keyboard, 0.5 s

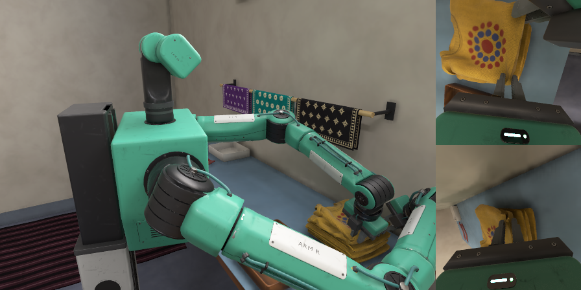R 525 539 793, -11 72 68, 34 68 -66, 15. L 407 542 740, 10 91 39, 43 31 -85, 15. Base. Camera 637, -1 31 95, 100 3 0

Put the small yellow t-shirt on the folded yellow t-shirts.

R> d9 r11 s17 z11 L> d6 r12 s10 z11
